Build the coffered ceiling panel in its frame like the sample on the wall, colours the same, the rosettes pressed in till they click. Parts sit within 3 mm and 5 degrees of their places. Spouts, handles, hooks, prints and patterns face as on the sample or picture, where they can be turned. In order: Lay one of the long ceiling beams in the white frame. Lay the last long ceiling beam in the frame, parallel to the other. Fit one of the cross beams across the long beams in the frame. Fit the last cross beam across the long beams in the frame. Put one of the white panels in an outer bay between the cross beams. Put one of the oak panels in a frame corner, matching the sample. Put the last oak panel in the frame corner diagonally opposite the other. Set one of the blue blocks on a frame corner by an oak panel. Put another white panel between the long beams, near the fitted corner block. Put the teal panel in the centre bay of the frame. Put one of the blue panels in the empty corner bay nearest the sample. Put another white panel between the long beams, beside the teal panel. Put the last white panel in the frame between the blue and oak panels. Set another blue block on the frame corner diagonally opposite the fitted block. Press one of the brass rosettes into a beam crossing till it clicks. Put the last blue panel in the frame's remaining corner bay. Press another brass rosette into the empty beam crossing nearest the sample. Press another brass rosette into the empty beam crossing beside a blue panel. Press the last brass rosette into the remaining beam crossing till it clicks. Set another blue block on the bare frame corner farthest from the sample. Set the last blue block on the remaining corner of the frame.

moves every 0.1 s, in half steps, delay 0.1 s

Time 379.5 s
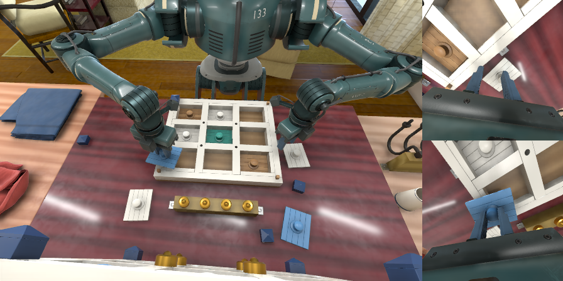C557 R469629320500600499597500475023e410576365 L566634328500600499584500554038e634587362

R536530505500484500500 L538522491
L515514494
R502504500
hold
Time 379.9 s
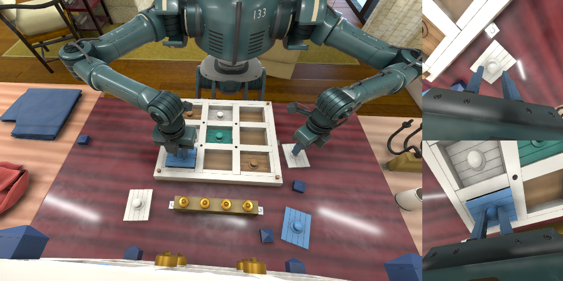C557 R475634321500600500599500485023e412577363 L573638326501600499584500554038e637588365

R500500500
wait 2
R500502500 L500502502
R500504500 L500508502e504494503
R500506500 L500510502
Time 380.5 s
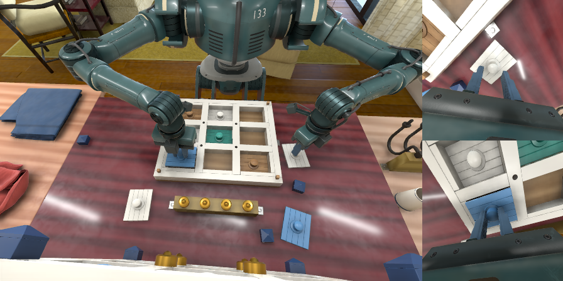C557 R476634321500600499599499485023e412578363 L573639326501600499584500554038e637587365

R500508500 L500510500
R500512500 L500510500
R500512500 L500510500
R500510500 L500510500
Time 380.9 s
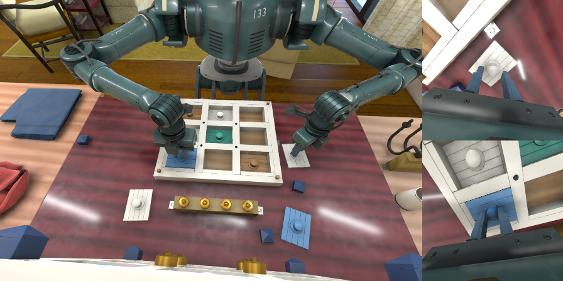C557 R476637321500600499599499485023e412578363 L573641326501600499584500554038e637588365

R500510500 L500510500
R500512500 L500510500
R500512500 L500510500
R500512500 L500510500
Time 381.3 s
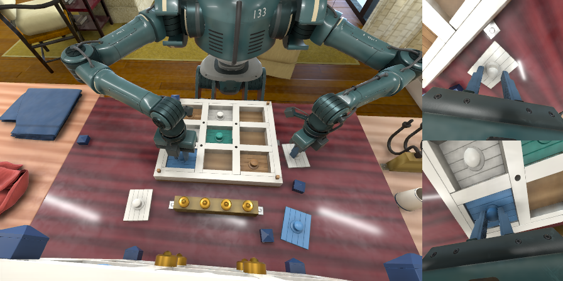C557 R476639321500600500599499485023e412580363 L573643326501600499584500554038e637589365

R500510500 L500510500
R500510500 L500510500
R500510500 L500510500
R500510500 L500508500
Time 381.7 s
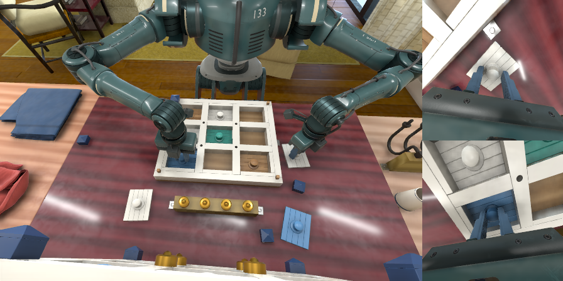C557 R476641321500600499599499485023e412581363 L573645326501600499584500554038e637589365

R500510500
R500508500
hold
hold
